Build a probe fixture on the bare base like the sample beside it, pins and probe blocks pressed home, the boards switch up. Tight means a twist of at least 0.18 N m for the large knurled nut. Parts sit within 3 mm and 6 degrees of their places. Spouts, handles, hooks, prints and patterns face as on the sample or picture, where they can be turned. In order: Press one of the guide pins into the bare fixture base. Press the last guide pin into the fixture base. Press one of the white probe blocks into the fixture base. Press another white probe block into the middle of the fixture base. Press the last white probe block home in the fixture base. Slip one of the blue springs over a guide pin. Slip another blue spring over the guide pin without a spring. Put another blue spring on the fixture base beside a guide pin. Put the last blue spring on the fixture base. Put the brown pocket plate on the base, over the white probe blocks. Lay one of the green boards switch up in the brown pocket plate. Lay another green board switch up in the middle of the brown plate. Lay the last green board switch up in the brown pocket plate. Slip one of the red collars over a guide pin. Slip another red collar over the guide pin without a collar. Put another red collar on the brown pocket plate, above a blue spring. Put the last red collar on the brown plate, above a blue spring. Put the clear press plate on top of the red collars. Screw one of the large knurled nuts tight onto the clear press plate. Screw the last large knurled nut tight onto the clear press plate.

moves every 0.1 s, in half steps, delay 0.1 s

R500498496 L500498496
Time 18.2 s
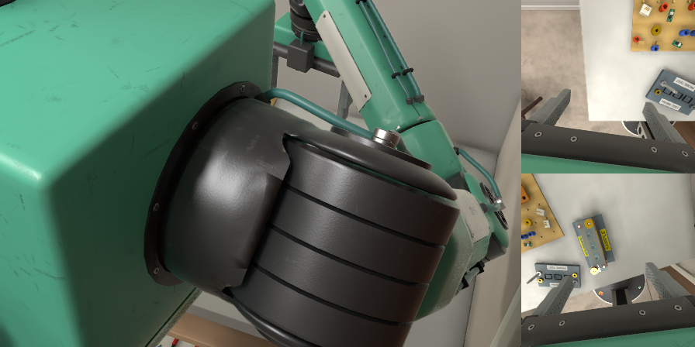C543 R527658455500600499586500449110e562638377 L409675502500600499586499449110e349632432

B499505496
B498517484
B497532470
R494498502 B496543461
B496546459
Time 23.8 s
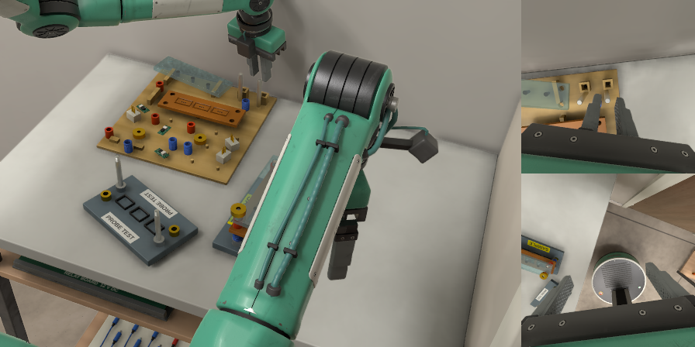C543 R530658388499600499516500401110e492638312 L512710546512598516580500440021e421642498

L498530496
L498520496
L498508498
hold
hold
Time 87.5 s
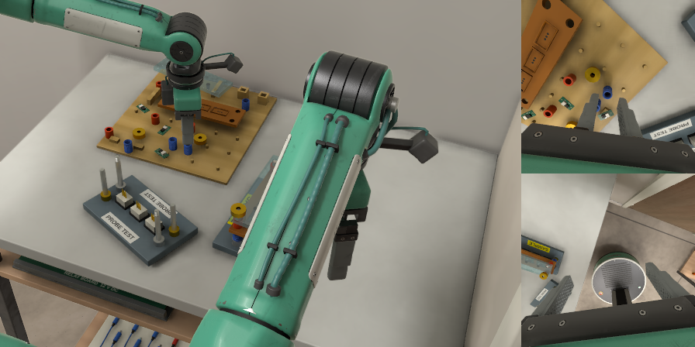C543 R530658388499600499516500401110e492638312 L476717505499600499514500401029e386638507

L498540498
L496528498
L498514498
hold
hold
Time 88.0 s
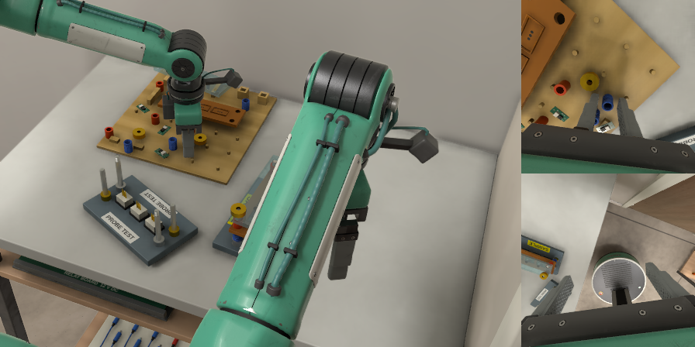C543 R530658389499600499516500401110e492638312 L476726505499600499514500401029e388641504

L498496498500500500497
L498496498500500500497
L498498498500500500497
L498498498
L498498498500500500497
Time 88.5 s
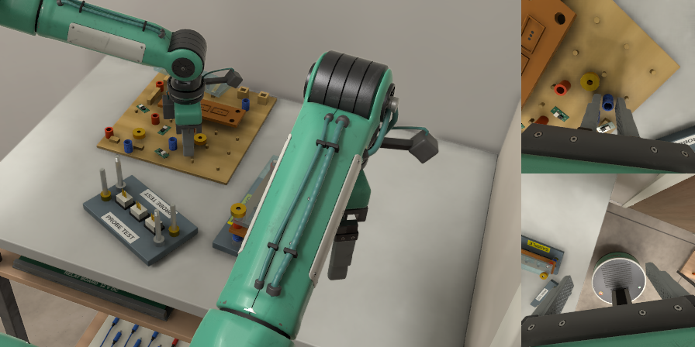C543 R530658389499600499516500401110e492638312 L476726505499600499514499401023e388641504

hold
L498496498500500500497
hold
L500498498500500500497
hold
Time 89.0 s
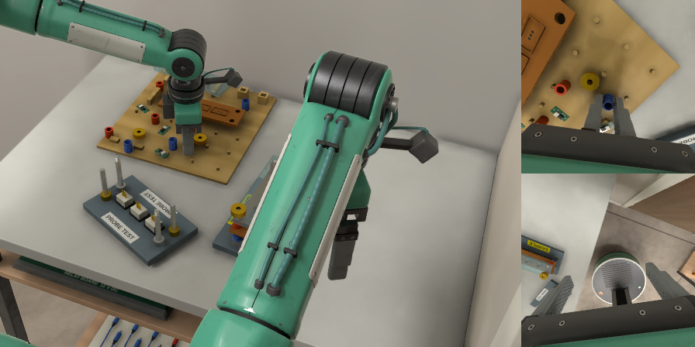C543 R530658389499600499516500401110e492638312 L476725505499600499514499401016e388641504

L498498498500500500497
L498498498500500500497
L498498498500500500497
L498498498500500500497
L498498498502500500497
L498498498502500500497
L498498498500500500497
L498498498500500500497
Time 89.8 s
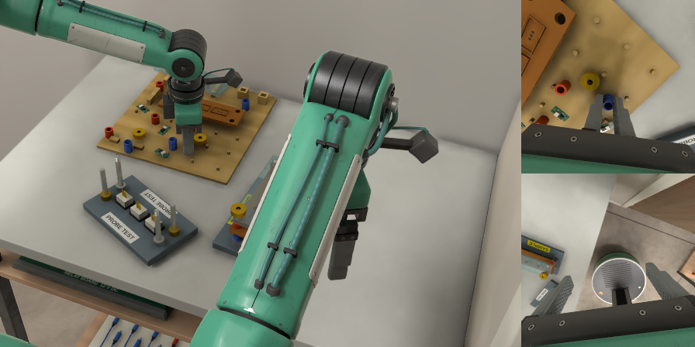C543 R530658388499600499516500401110e492638312 L476725505499600499514500401016e388641504

L498494498500500500497
L500478496500500500497
L499460490500502500497
L498450460500504500497
L497448424500504500497
L496452400500506500497
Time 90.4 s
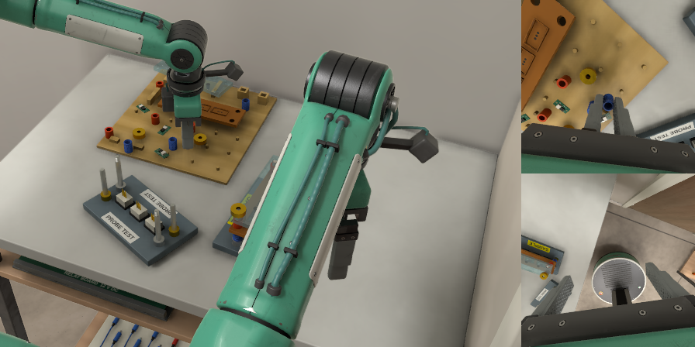C543 R530658389499600499516499401110e492638312 L476719502499600499513499401016e387639506

L497456388500506500497
L497458388500506500497
L497460388500508500497
L497460388500508498497
L497460390500506500497
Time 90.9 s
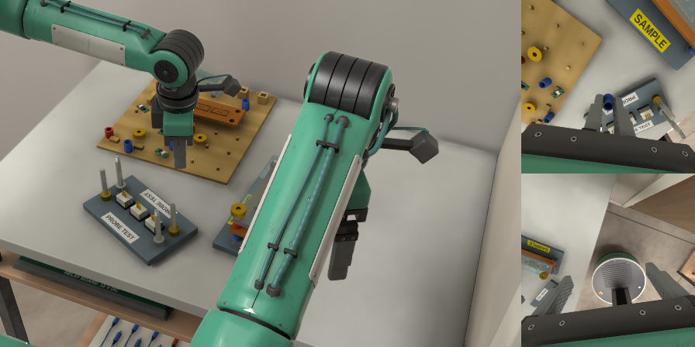C543 R530658388499600499516500401110e492638312 L475707474499600500507500400016e388643502

L496466396498506500497
L497476410498506500497
L497500446500504500497
L499518478500502500497
L498518494500500500497
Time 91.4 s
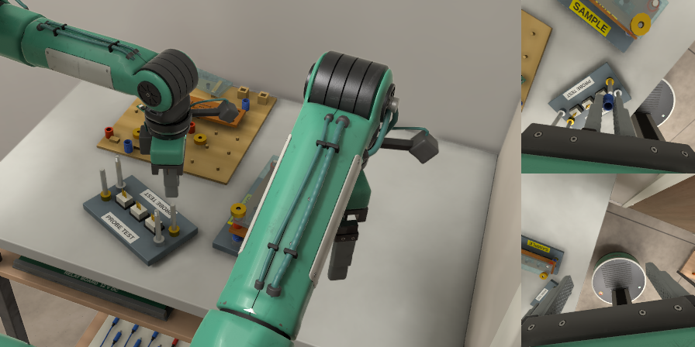C543 R530658388499600499516500401110e492638312 L475700451499600500502500400016e393651495

L498506498500500500497
L498500498500500500497
L500498498500500500497
L500498498500500500497
L498498498500500500497
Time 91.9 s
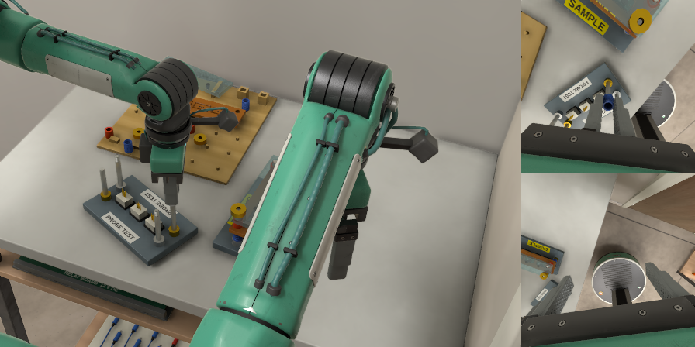C543 R530658389499600499516500401110e492638312 L475703450499600500501500400016e393651494

L498502498500500500497
L498508498500500500497
L498514498500500500497
L498514498500500500497
L498522498500500500497
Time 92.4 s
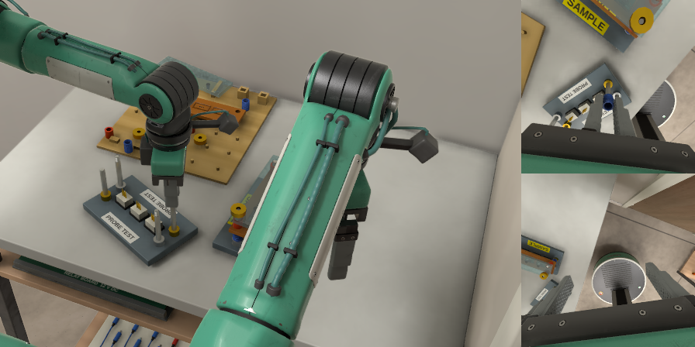C543 R530658389499600499516500401110e492638312 L475705450499600500501500400016e393652493

L500538498500500500497
L498550498500500500497
L498550498500500500497
L498542500500500498497
L498528498500500498497
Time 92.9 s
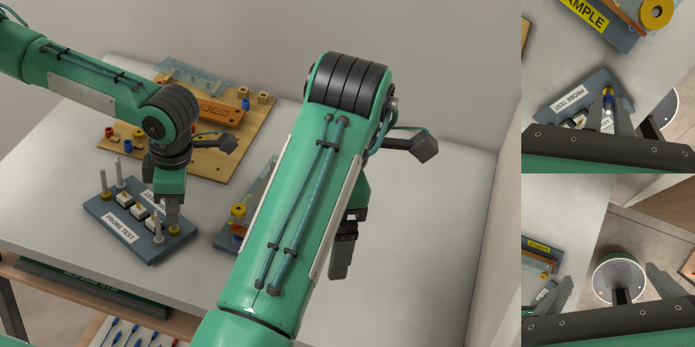C543 R530658388499600499516500401110e492638312 L475716450498600499501499400016e392654491

L498514498
hold
hold
L500500498500500500510
L500500498500500500507
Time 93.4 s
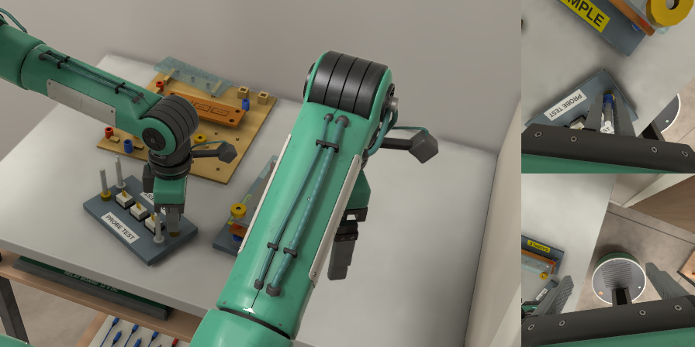C543 R530658388499600499516500401110e492638312 L475720450499600499501499400016e391654490

hold
hold
hold
hold
L498474498
L498448498
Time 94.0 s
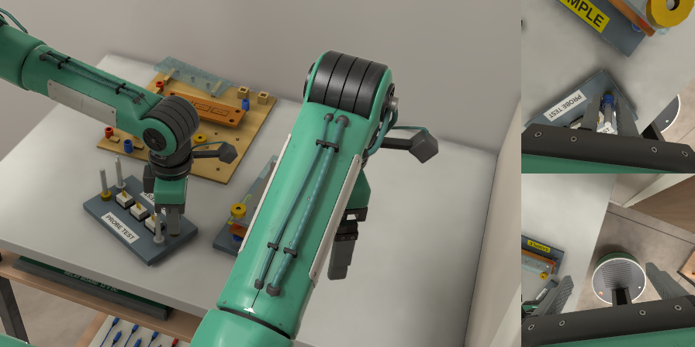C543 R530658389499600499516500401110e492638312 L475720450499600499501499400023e391654490

L498422500
L496416508500498500506
L493444553500492500500
L486484599500486502500
L483510623500484500500
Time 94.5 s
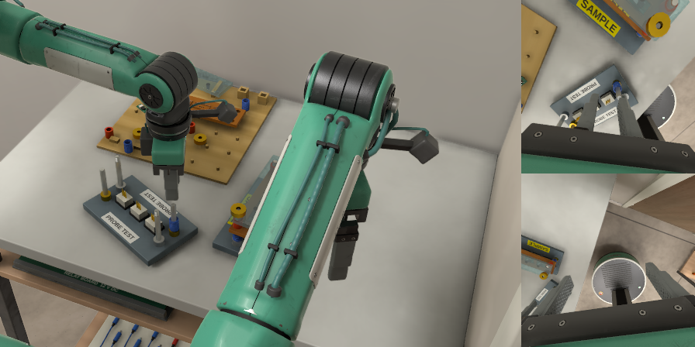C543 R530658388499600499516500401110e492638312 L474704457499600499505499400029e391649496

L484522627502486500500
L484526627502486500500
L483526625502484500500
L483528621502484500500
L485528611500484500500
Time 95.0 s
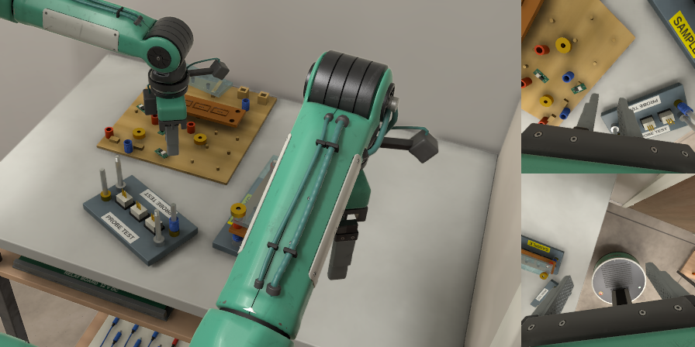C543 R530658389499600499516500401110e492638312 L471710489499600499518499402029e381637507

L489528583500488498500
L491526551
L495516520502498500500
hold
hold
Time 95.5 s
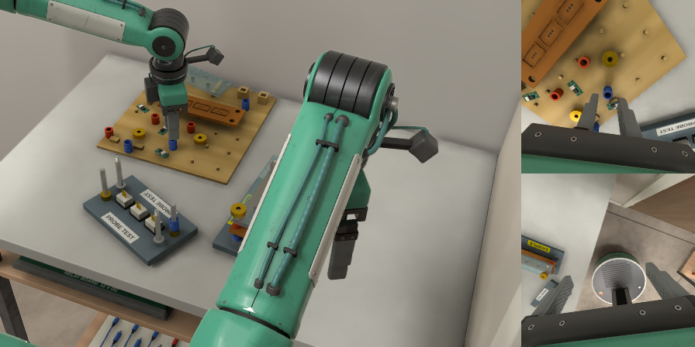C543 R530658389499600499516500401110e492638312 L468717508499600499527499404029e380634508

hold
hold
hold
L498518500
L498536500
L500538498
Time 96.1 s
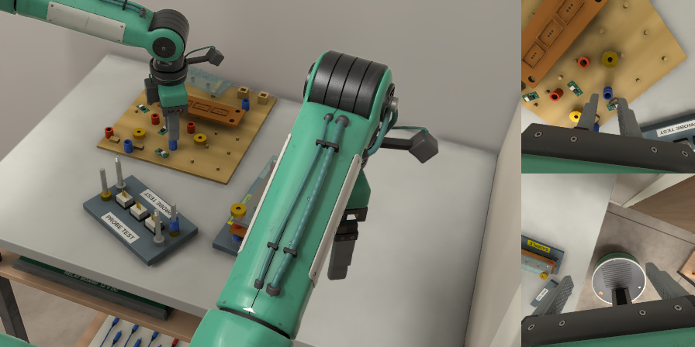C543 R530658389499600499516500401110e492638312 L468719508499600499527499404029e380635508

L500528498
L498514498
hold
hold
L500496498500500500497
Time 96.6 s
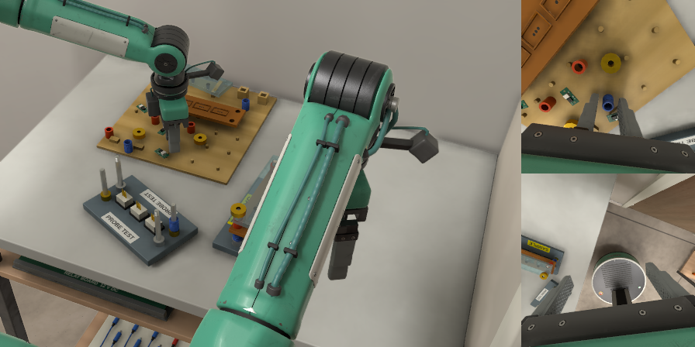C543 R530658389499600499516500401110e492638312 L468726508499600499527499404029e381638505

L500496498500500500497
L498498498502500500497
hold
L498498498500500498497
hold
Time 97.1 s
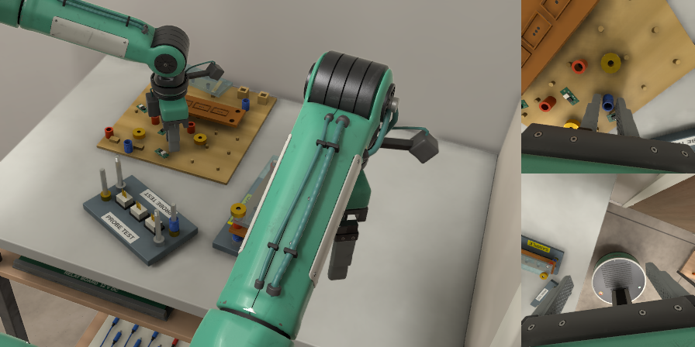C543 R530658389499600499516500401110e492638312 L468726508499600500527500404023e381638505

L500496498500500500497
L500496498
L498498498500500500497
L498498498
L498498498500500500497
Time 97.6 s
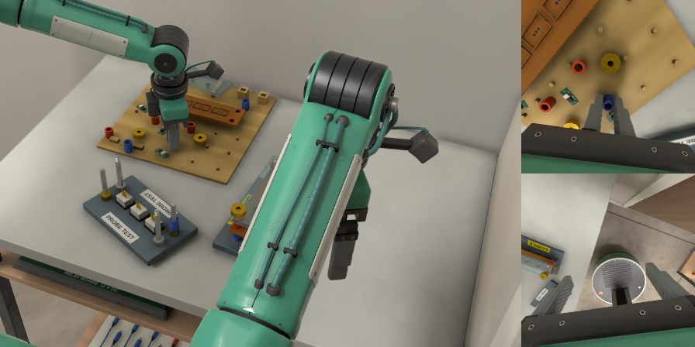C543 R530658388499600499516500401110e492638312 L469726508500600499527500404016e381638505

L498498498500500500497
L498498498500500500497
L498498498500500500497
L500498498500500500497
L500494498502500500497
L498478498502500500497
L494458492500500500497
L478442467500500500497e473478512
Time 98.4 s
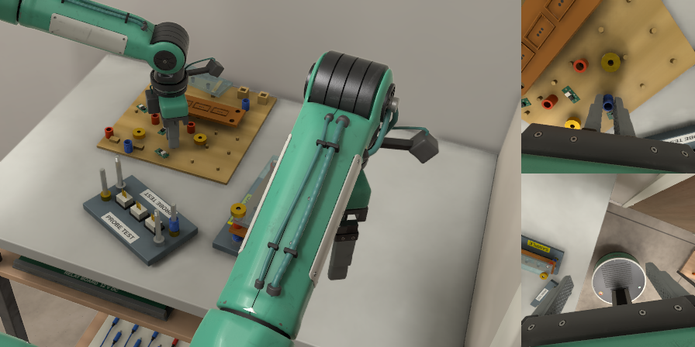C543 R530658389499600499516500401110e492638312 L468723508499600500527500404016e381637506

L458434440500500500497
L447434421500500500497
L443436415500500500497
L441438411498500500497
L441438413498500500497
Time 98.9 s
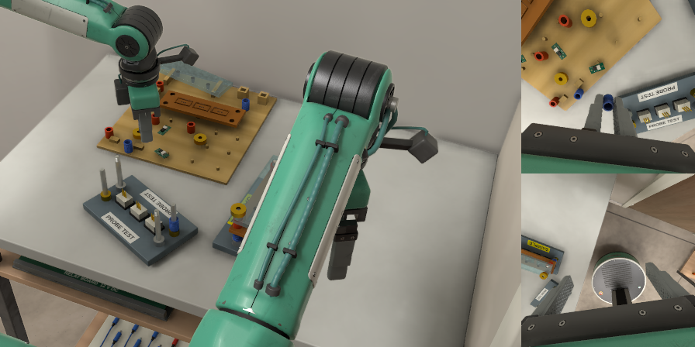C543 R529658388499600499516500401110e492638312 L456706491500600500527500404016e370628510

L443442415500500500497
L443450417500500502497
L456486435498500502497
L469524456498500500497
L485540479500500500497
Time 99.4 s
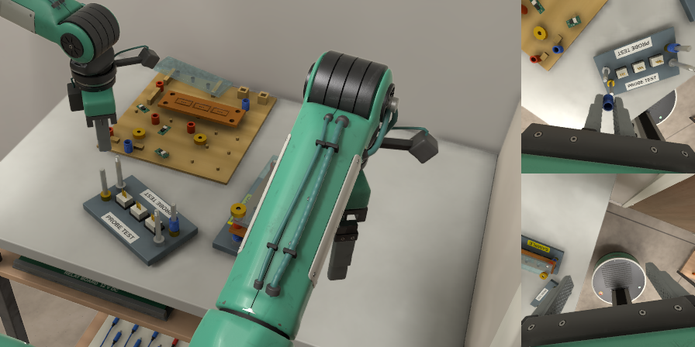C543 R529658388499600499516500401110e492638312 L443697472499600499527500404016e361622510

L496538494500500500497
L500522498500500500497
L498506498500500500497
L498498496500500500497
L498498496500500500497
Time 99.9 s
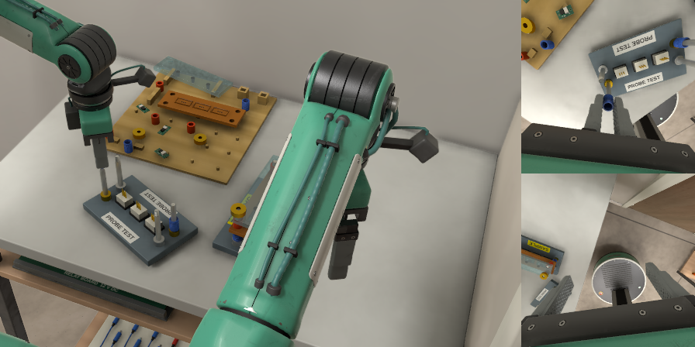C543 R530658389499600499516500401110e492638312 L442703470499600499527500404016e359627507

L498498498500500500497
L498504498500500500497
L498512496500500500497
L498516496500500500497
L498518498500500500497
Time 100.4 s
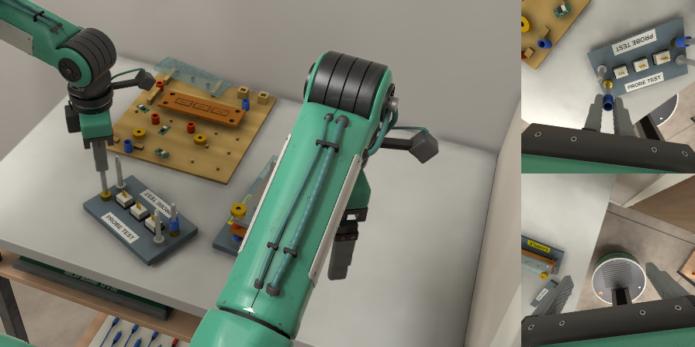C543 R530658389499600499516500401110e492638312 L442705470499600499527499404016e359628507

L498530498500500500497
L498542498500500500497
L500550498500500500497
L500548498502500500497
L498536498502500500497
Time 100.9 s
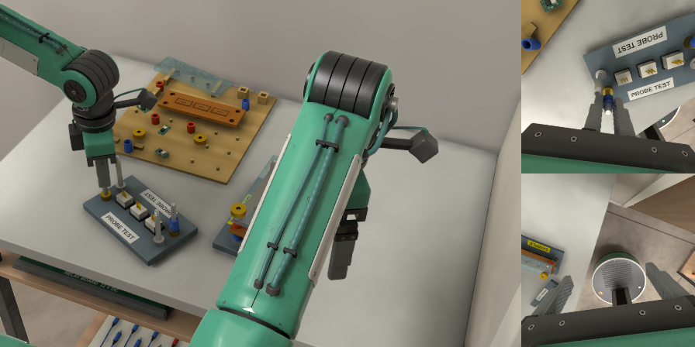C543 R530658388499600499516500401110e492638312 L442715470499600499527499404016e360632503

L498520498500500500497
L498508498500500500497
L498500498500500500497
hold
hold
L498500500500500500507
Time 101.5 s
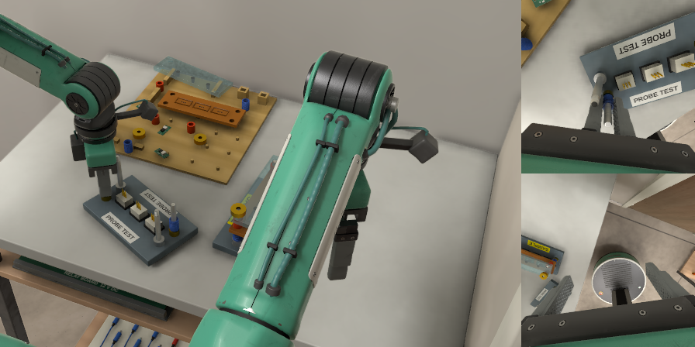C543 R530658388499600499516500401110e492638312 L442720470499600499527500404016e360635501

hold
L500498498
hold
hold
hold
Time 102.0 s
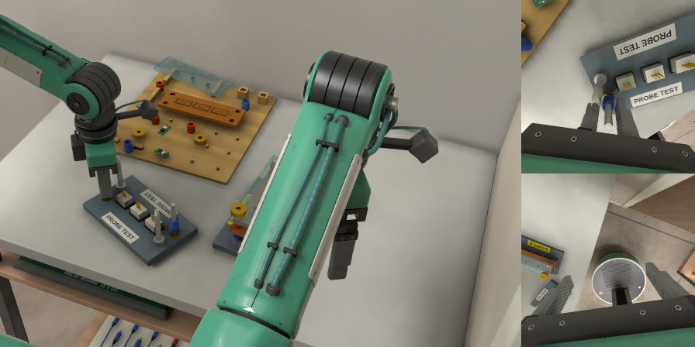C543 R530658389499600499516500401110e492638312 L442720470498600499527499404023e360635501

L498474498
L498448498
L498424498
L500416502500500500506
L504432536
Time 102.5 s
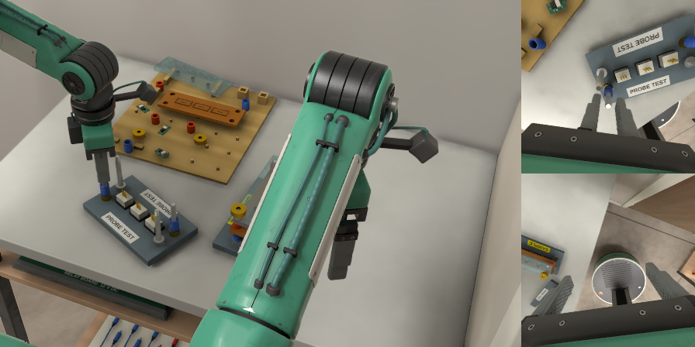C543 R530658389499600499516500401110e492638312 L442709470499600499527499404023e360631505

L509464576
L510500604500500498500
L513528613e503474514
L513546609
L512550595
